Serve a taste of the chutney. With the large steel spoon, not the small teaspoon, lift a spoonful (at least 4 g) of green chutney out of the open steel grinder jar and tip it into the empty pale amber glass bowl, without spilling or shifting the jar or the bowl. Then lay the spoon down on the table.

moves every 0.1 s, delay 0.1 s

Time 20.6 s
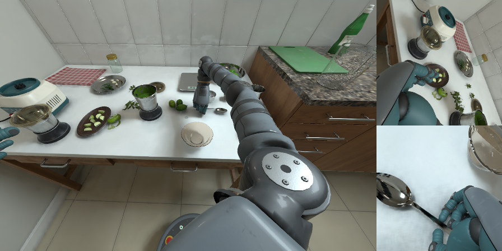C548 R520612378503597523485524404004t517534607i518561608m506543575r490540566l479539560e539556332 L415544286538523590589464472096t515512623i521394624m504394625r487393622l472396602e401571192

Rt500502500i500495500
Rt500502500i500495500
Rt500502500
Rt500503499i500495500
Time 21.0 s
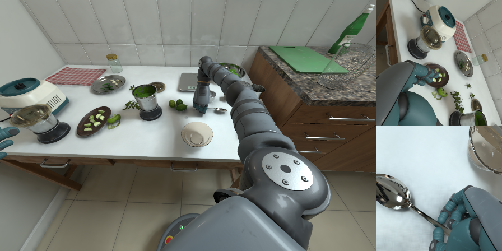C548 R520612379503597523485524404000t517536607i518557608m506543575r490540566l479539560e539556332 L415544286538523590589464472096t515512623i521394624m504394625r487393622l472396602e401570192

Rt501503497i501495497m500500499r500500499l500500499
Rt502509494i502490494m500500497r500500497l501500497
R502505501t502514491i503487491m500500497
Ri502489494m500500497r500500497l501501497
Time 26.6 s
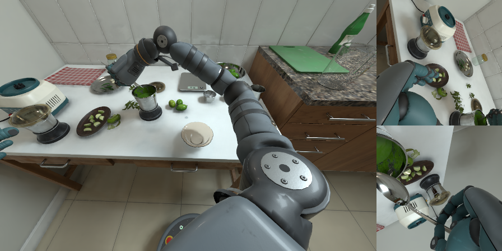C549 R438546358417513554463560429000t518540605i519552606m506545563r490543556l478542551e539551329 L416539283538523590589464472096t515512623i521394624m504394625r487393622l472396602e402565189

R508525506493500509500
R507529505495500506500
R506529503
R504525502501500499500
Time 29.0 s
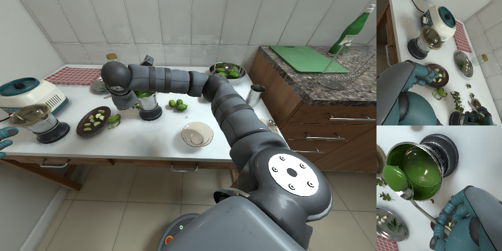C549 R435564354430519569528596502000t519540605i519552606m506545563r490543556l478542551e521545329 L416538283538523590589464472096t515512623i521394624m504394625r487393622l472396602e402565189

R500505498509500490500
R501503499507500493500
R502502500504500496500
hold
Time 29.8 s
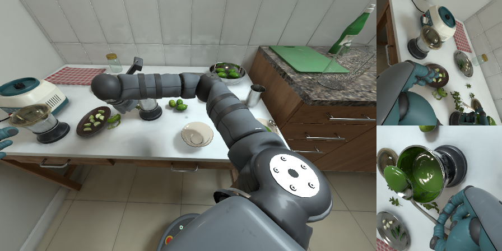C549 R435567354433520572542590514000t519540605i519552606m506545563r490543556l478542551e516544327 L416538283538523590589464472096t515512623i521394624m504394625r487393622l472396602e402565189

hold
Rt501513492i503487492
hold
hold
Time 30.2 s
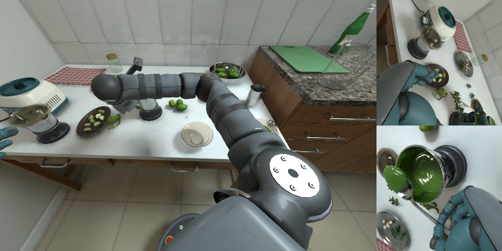C549 R435567354433520572542590514000t519540605i519552606m506545563r490543556l478542551e516544327 L416538283538523590589464472096t515512623i521394624m504394625r487393622l472396602e402565189

hold
R503499498500501500500
R506499496500503500500
R510498493500505500500
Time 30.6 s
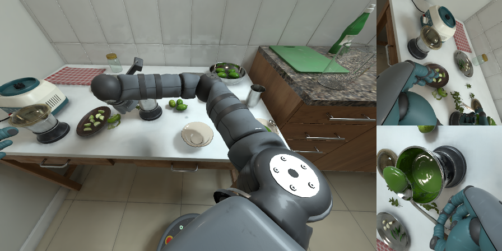C549 R435567354434520572542590513000t519540605i519552606m506545563r490543556l478542551e516544327 L416538283538523590589464472096t515512623i521394624m504394625r487393622l472396602e402565189

R514498491500507500500
R520497488500509500500
R524497486500511501500e501492499
R527498484500513501500e501487500
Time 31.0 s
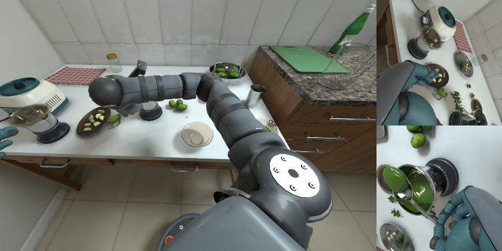C549 R441566350441520578543590509000t519540605i519552606m506545563r490543556l478542551e516544328 L416538283538523590589464472096t515512623i521394624m504394625r487393622l472396602e402565189

R530500484500514500500e502485500
R531504484500515500500e500485499
R531507484500515500500e501484499
R530510484500514500500e501486499
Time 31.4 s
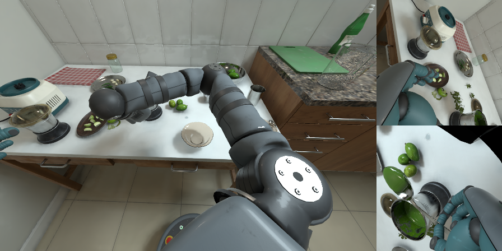C549 R456567343461519590543590499000t519540605i519552606m506545563r490543556l478542551e518538328 L416539283538523590589464472096t515512623i521394624m504394625r487393622l472396602e402565189

R530512486500513500500e501490499
R529515486500513500500e500491499
R530518486500513501500e500492499
R529518487499512501500e501492499
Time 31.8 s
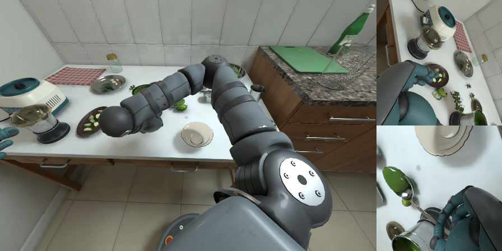C549 R468572338477519595542590492000t519540605i519552606m506545563r490543556l478542551e518533327 L416539283538523590589464472096t515512623i521394624m504394625r487393622l472396602e402565189

R528516488498512501500e501492499
R525514488497511502500e502493499
R520511489495508504500e507493500
R516507491493506506500e512491500
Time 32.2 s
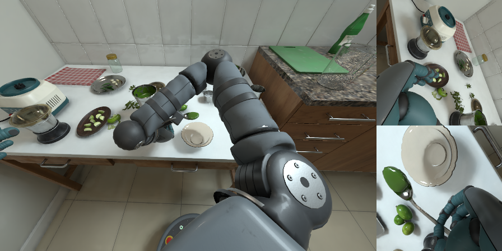C549 R481580331494522597537591482000t519540605i519552606m506545563r490543556l478542551e519529327 L416539283538523590589464472096t515512623i521394624m504394625r487393622l472396602e402566189

R512504493491504507500e518490501
R507501495489502509500e525494502
R504498496487500511500e532500503
R502496497487499511500e534502503
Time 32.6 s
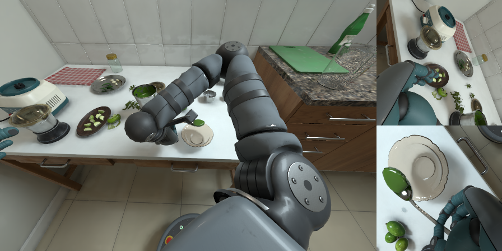C549 R485582329495535593524591467000t519540605i519552606m506545563r490543556l478542551e527525327 L416539283538523590589464472096t515512623i521394624m504394625r487393622l472396602e402565189

R501496498487498512500e534503500
R501496499486498512500
R502495499486498512500
R503496500487498511500
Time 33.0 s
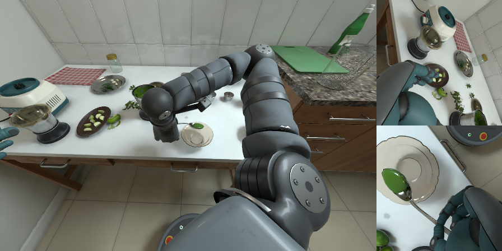C549 R485581328485552584509585448000t519540605i519552606m506545563r490543556l478542551e542527327 L416539283538523590589464472096t515512623i521394624m504394625r487393622l472396602e402565189

R503496500487498511500
R503496499486497511500
R504496499486496510500
R504496499486495509500
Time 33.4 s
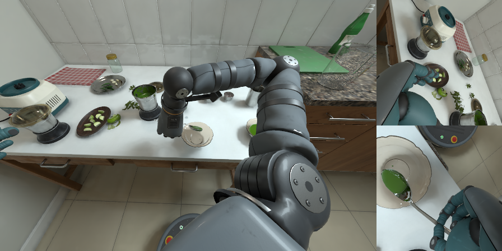C549 R486580327472565570498573432000t519540605i519552606m506545563r490543556l478542551e558532324 L416539283538523590589464472096t515512623i521394624m504394625r487393622l472396602e402565189

R504496498486493509500
R504496498487492509500
R504496498487492509500
R504495498486492508500
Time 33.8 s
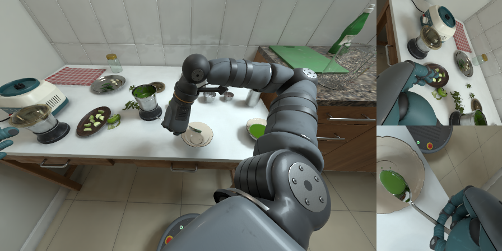C549 R487578326455573552497557418000t519540605i519552606m506545563r490543556l478542551e568537319 L416539283538523590589464472096t515512623i521394624m504394625r487393622l472396602e402565189

R504495498486492508500
R504496499487492508500
R504497499487491508500
R505497499487491508500t500514492
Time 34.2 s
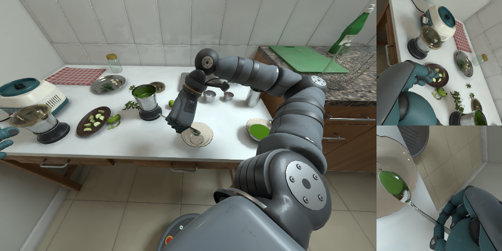C549 R488577325441575530501538407000t519540605i519552606m506545563r490543556l478542551e574540316 L416539283538523590589464472096t515512623i521394624m504394625r487393622l472396602e402565189

R505497500486492508500
R505497500486492508500
R505498500487491508500
R504498501488492508500
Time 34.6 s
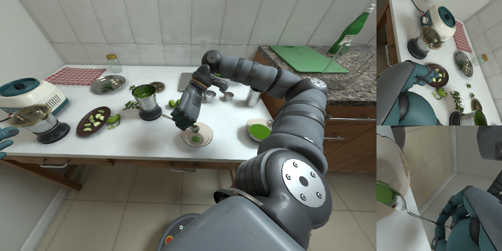C549 R489575324429570505510518402000t517540605i519552606m506545563r490543556l478542551e575541315 L416539283538523590589464472096t515512623i521394624m504394625r487393622l472396602e402565189

R503498501489493507500
R503499500492494505500
R502499500494496504500
R502499500495497503500
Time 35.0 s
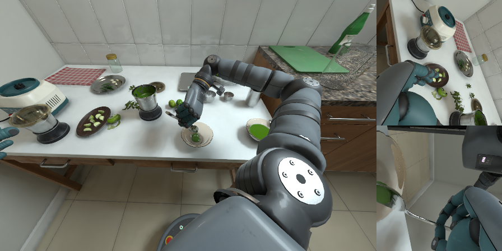C549 R491575324423562488519504402000t517540605i519552606m506545563r490543556l478542551e573542316 L416539283538523590589464472096t515512623i521394624m504394625r487393622l472396602e402565189

R501500499497498501500
hold
R500499499500500500500
R501499499
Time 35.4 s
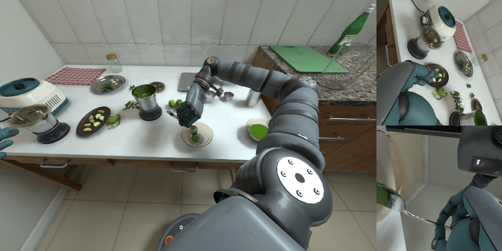C549 R491574324422560483521501402000t517540605i519552606m506545563r490543556l478542551e572542317 L416539283538523590589464472096t515512623i521394624m504394625r487393622l472396602e402565189

hold
hold
hold
hold
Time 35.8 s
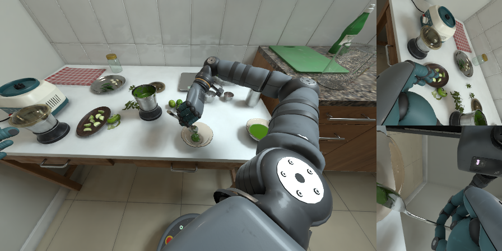C549 R491574324422560483521501402000t516540605i519552606m506545563r490543556l478542551e572542317 L416539283538523590589464472096t515512623i521394624m504394625r487393622l472396602e402565189

hold
hold
hold
hold
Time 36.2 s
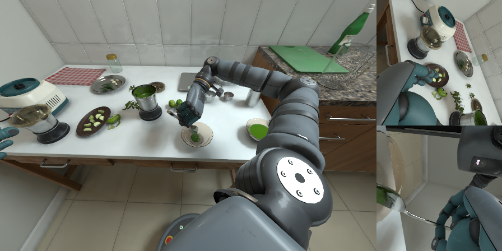C549 R491574324422560483521501402000t516540605i519552606m506545563r490543556l478542551e572542317 L416539283538523590589464472096t515512623i521394624m504394625r487393622l472396602e402565189

R499499498
hold
hold
hold
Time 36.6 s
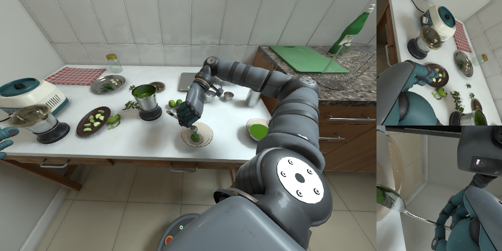C549 R491574324422560483521501402000t516540605i519552606m506545563r490543556l478542551e572542317 L416539283538523590589464472096t515512623i521394624m504394625r487393622l472396602e402565189

Rt504514491
hold
R500500499
hold
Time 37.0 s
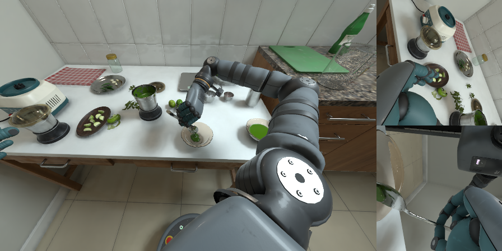C549 R491574324422560483521501402000t517540605i519551606m506545563r490543556l478542551e572542317 L416539283538523590589464472096t515512623i521394624m504394625r487393622l472396602e402565189

hold
hold
hold
hold
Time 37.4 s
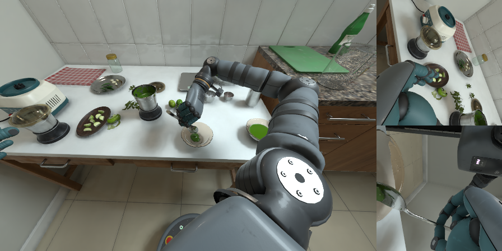C549 R491574324422560483521501402000t517540605i519551606m506545563r490543556l478542551e572542317 L416539283538523590589464472096t515512623i521394624m504394625r487393622l472396602e402565189

hold
hold
hold
R500499498502501499500
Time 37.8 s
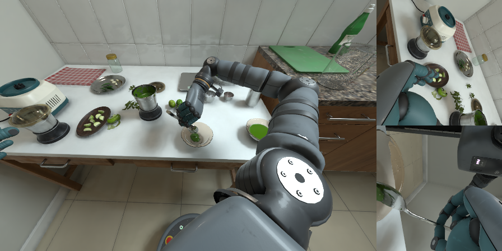C549 R491574324422560483521501402000t517540605i519551606m506545563r490543556l478542551e572542317 L416539283538523590589464472096t515512623i521394624m504394625r487393622l472396602e402565189

R498499498504503497500
R496500498507505494500
R495501497510506491500
R495501497512508488500
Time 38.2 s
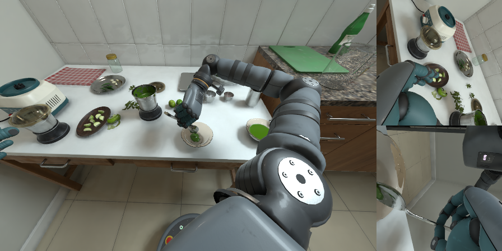C549 R490575324425566493516507402000t517540605i519551606m506545563r490543556l478542551e573542317 L416539283538523590589464472096t515512623i521394624m504394625r487393622l472396602e402565189

R494502497514509486500
R493503498515509486500
R493504499516510486500
R495504500516510486500
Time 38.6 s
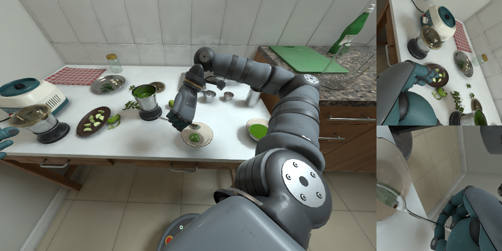C549 R487577325441579518506526404000t517540605i519551606m506545563r490543556l478542551e571540318 L416539283538523590589464472096t515512623i521394624m504394625r487393622l472396602e402565189

R496504501515510486500
R498505504514510486500e482488509
R501506509512509487500e482488508
R508505516509508488500
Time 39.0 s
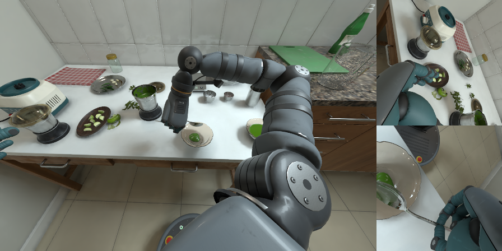C549 R487579327463582543500547412000t517540605i519551606m506545563r490543556l478542551e565536321 L416539283538523590589464472096t515512623i521394624m504394625r487393622l472396602e402565189

R515506522506507490500
R522506530502505492500
R527506536499504493500
R528507538498504494500
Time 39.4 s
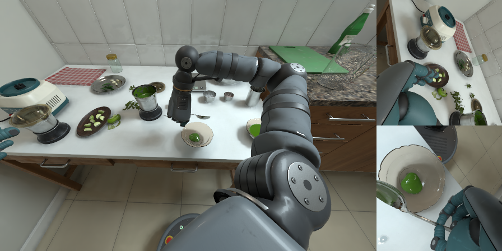C549 R495582339480583551499552415000t518540605i519551606m506545563r490543556l478542551e563535322 L416539283538523590589464472096t515512623i521394624m504394625r487393622l472396602e402566189

R528508538498503494500
R528510537498503495500
R527513535498503495500
R525516533498503495500
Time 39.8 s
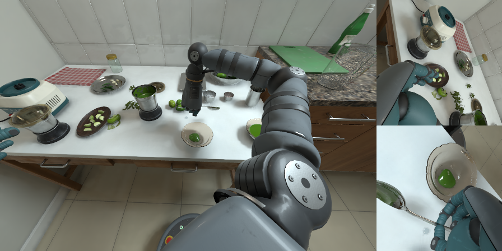C549 R508587356489587549499549413000t518540605i519551606m506545563r490543556l478542551e564537322 L416539283538523590589464472096t515512623i521394624m504394625r487393622l472396602e402566189

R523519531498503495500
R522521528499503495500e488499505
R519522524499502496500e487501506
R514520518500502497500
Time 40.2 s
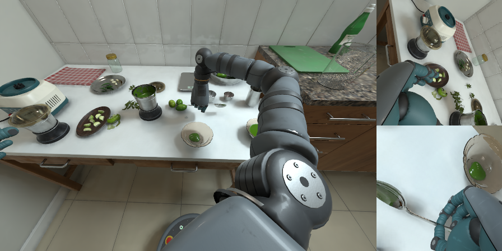C549 R518596370498589546499546411000t518540605i519551606m506545563r490543556l478542551e561538323 L416539283538523590589464472096t515512623i521394624m504394625r487393622l472396602e402565189

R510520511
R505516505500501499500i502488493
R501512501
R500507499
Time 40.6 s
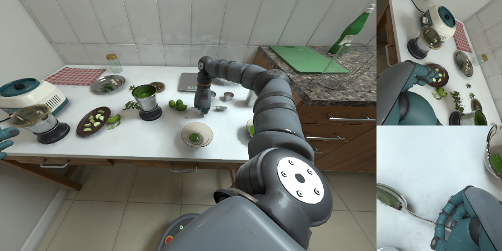C549 R522604375500589545498545411000t518540605i519552607m506545563r490543556l478542551e557541325 L416539283538523590589464472096t515512623i521394624m504394625r487393622l472396602e402566189

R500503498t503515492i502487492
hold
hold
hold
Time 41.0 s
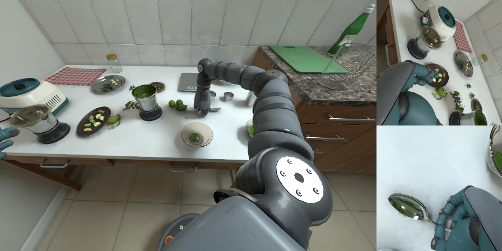C549 R522606375501589545498545411000t517541605i520551607m506545563r490543556l478542551e557541325 L416539283538523590589464472096t515512623i521394624m504394625r487393622l472396602e402566189

Rt502508496i501493496
Rt501500500i500499500
Rt500499500i500501500
Rt500498500i500501500
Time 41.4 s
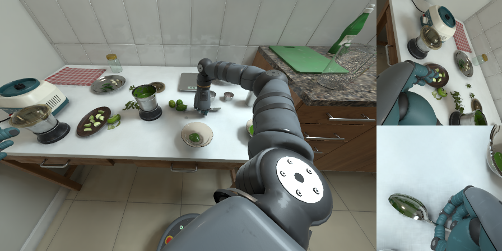C549 R522606375501589545498545411000t517540605i519552607m506545563r490543556l478542551e557541325 L416539283538523590589464472096t515512623i521394624m504394625r487393622l472396602e402566189

Rt500498500i500502500
Rt500498500i500503500
Rt501492501i499511500m500499504r500500503l500499503
Rt501491501i498513500m500498507r500499504
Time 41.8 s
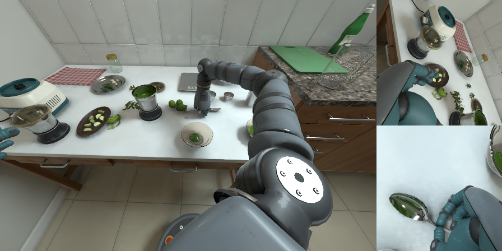C549 R522606375501589545498545411000t517536606i519554607m506545563r490543556l478541551e557541325 L416539283538523590589464472096t515512623i521394624m504394625r487393622l472396602e402566189

Rt501494501i498513501m500498507r500498507l501498506
Rt500499500i498511502m500500506
R500501499t500498500i498513503m500501504r500501503l500500503
R500499498i498513503m500500502r500500502l500500502
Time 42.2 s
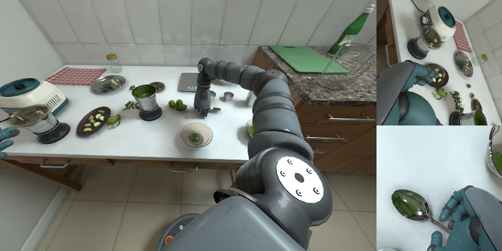C549 R522605375501589545498545411008t518530607i518563605m507543572r490541563l479539557e557541325 L416539283538523590589464472096t515512623i521394624m504394625r487393622l472396602e402566189

R500494497t499496500i497514503m500500502r500500502
R501489497r500499502
R500480496t499493501i499508500l501500501
R500470495501500500500t499492500i500501499
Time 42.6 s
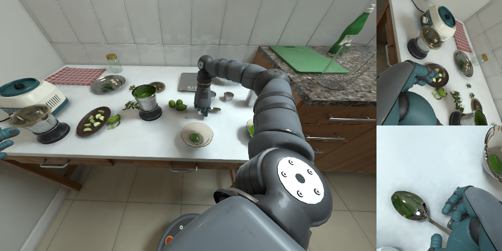C549 R522602374501589545498545411020t517525606i516578608m507543574r490541565l478539559e557540325 L416539283538523590589464472096t515512623i521394624m504394625r487393622l472396602e402566189

R500463493i500497499
R500458492
R500458492
R499463492i500499500
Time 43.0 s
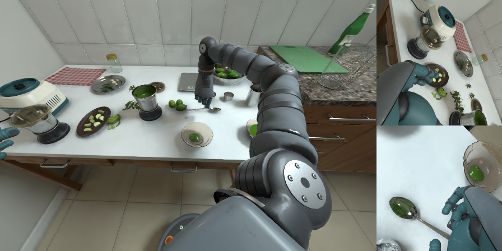C549 R522585372500589545498545411026t516518606i516576607m507543574r490540566l479539559e560537324 L416539283538523590589464472096t515512623i521394624m504394625r487393622l472396602e402566189

R499471493
R500480495
R500489497
R500496498
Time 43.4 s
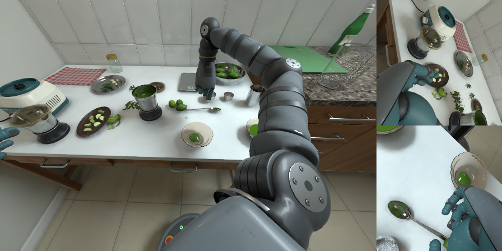C549 R522574370500589545498545411026t516518606i516576607m507543574r490540566l479539559e560533323 L416539283538523590589464472096t515512623i521394624m504394625r487393622l472396602e402566189

hold
hold
hold
hold
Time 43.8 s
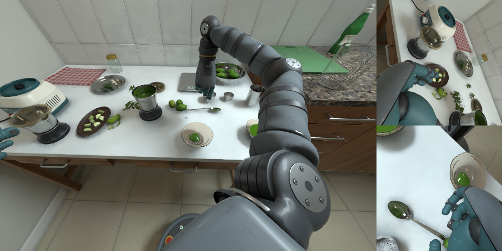C549 R522574370501589545498545411026t516518606i516576607m507543574r490540566l479539559e559533323 L416539283538523590589464472096t515512623i521394624m504394625r487393622l472396602e402566189

hold
hold
hold
hold
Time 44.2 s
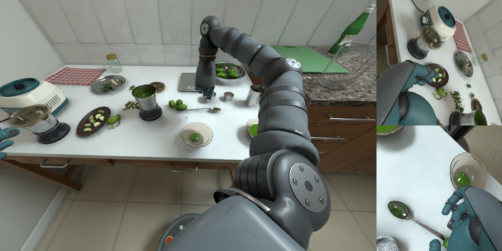C549 R522574370501589545498545411026t516518606i516576607m507543574r490540566l479539559e559533323 L416539283538523590589464472096t515512623i521394624m504394625r487393622l472396602e402566189

hold
hold
R500499499
hold
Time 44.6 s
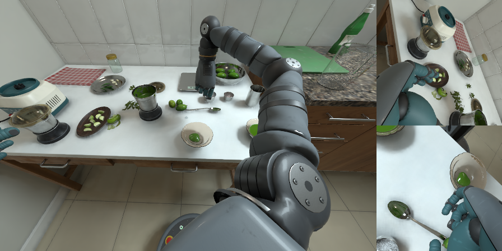C549 R522574370501589545498545411026t516518606i516576607m507543574r490540566l479539559e559533323 L416539283538523590589464472096t515512623i521394624m504394625r487393622l472396602e402566189

hold
hold
hold
hold
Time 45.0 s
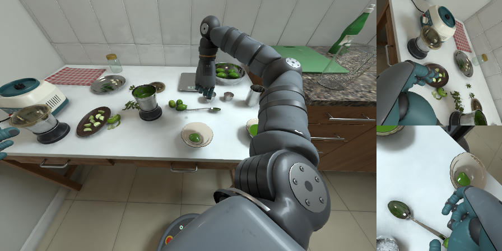C549 R522574370501589545498545411026t516518606i516576607m507543574r490540566l479539559e559533323 L416539283538523590589464472096t515512623i521394624m504394625r487393622l472396602e402566189

done
